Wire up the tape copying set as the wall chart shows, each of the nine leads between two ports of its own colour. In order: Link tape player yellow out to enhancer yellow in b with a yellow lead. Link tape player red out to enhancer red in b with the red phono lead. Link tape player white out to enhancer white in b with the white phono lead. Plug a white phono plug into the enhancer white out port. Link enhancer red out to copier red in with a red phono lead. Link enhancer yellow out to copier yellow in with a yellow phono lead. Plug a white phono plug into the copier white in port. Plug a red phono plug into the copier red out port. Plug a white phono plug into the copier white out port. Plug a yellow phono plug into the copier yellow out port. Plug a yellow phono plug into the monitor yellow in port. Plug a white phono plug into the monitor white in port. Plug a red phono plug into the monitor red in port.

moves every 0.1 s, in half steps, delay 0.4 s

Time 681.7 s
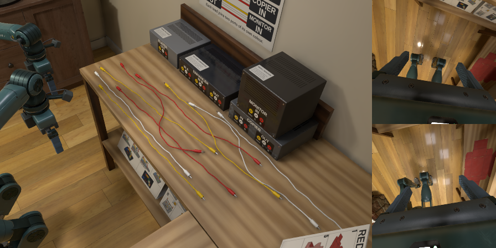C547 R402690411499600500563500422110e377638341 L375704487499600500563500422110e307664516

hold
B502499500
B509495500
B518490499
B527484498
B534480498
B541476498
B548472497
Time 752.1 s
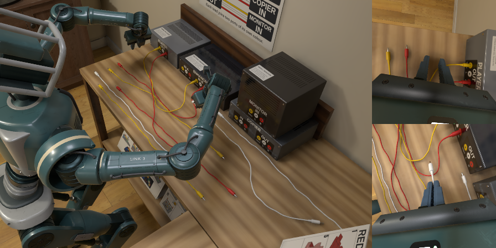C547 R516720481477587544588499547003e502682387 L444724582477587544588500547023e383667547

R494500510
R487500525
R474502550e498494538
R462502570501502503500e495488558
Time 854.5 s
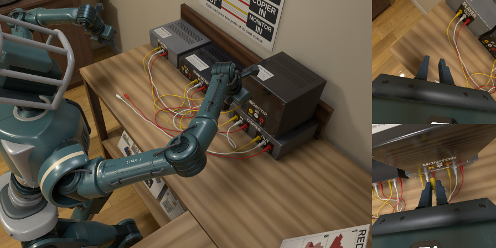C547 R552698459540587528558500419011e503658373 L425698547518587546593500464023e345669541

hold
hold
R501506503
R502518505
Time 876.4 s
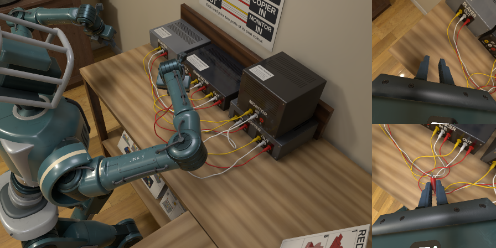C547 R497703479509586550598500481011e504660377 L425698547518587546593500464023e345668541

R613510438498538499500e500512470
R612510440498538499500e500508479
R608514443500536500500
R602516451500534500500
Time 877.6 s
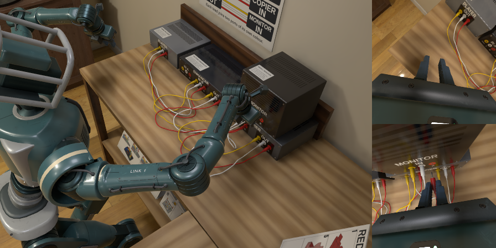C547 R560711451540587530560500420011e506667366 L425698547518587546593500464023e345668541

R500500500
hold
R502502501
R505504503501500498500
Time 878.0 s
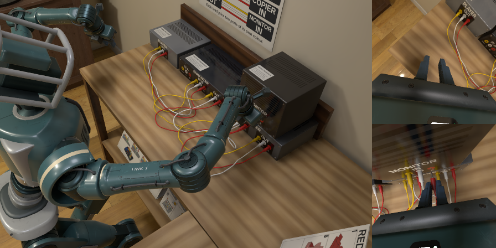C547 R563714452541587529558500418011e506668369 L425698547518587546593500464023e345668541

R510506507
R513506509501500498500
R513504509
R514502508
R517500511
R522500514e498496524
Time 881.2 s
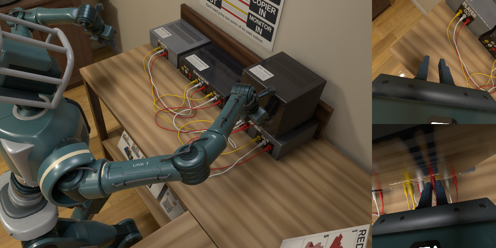C547 R568715455541587529558500418012e506669375 L425698547518587546593500464023e345668541

R493488496
R485474490499500502500
R476462482499500502506
R459456471
R441458459500500500508
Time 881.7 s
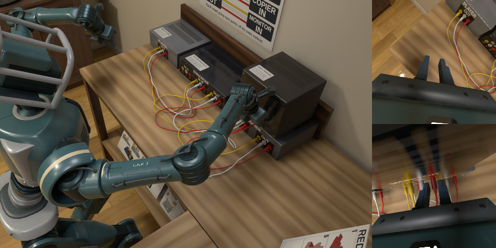C547 R568715455541587528558500418020e506669374 L425698547518587546593500464023e345668541

R426462448e483478422
R415466443500500500505e479482418
R415472443e477490424
R422476446e477494433
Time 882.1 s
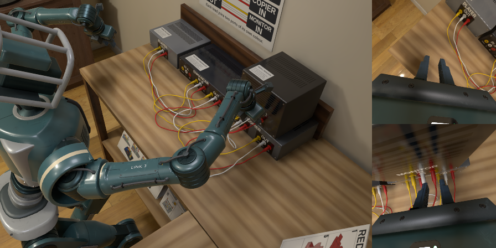C547 R562708451540587528558500418026e505666369 L425698547518587546593500464023e345668541

R442484460
R464490474
R483498489
R493500496499500502503
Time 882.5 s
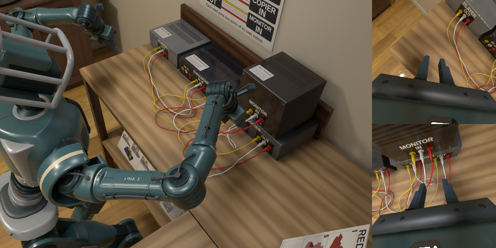C547 R546700440541587528558500418038e501662352 L425698547518587546593500464023e345668541

hold
hold
hold
hold
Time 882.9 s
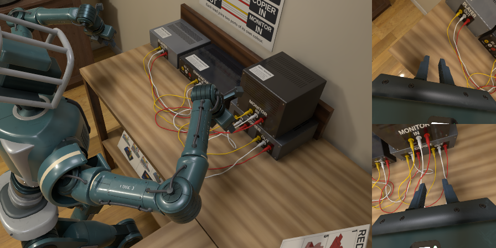C547 R537698434541587528558500418038e499662345 L425698547518587546593500464023e345668541

hold
hold
R502500501
hold
R502500501
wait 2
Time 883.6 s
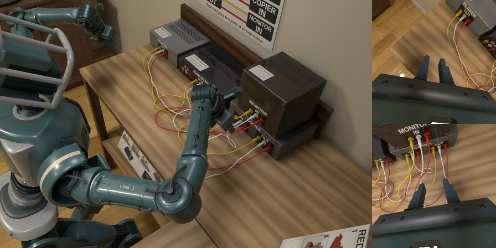C547 R537698434540587528558500418041e499662345 L425698547518587546593500464023e345668541

hold
hold
hold
hold
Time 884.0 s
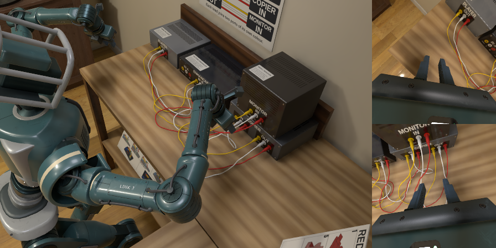C547 R537697434540587528558500418041e499662345 L425698547518587546593500464023e345668541

hold
hold
hold
hold
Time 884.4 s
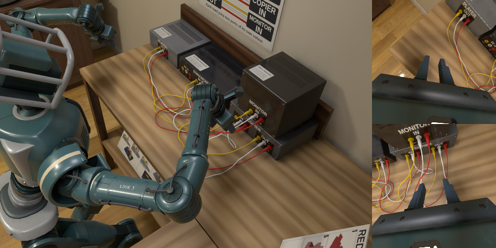C547 R537698434540587528558500418041e499662345 L425698547518587546593500464023e345668541

done
